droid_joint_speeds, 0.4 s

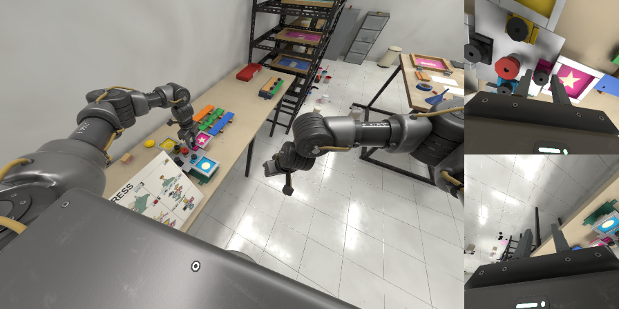R joints 92 8 -104 111 -70 -22 159, 481 -13 203, 29 17 -94, -54 84 -1, 38. L joints 77 42 -93 64 -75 -4 19, 581 424 107, 0 0 -100, 100 -5 0, 38. Torso joints 891. Base. Head 20 52. Camera 121 26 730, 58 21 -78, 34 -94 0

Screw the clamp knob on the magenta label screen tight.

[0.00, 0.00, 0.00, 0.00, 0.00, 0.00, 0.00, 0.65, 0.01, 0.00, -0.02, 0.01, 0.01, 0.01, 1.97, 0.66, 0.001, 0.000, 0.000, 0.000, 0.00, 0.00]
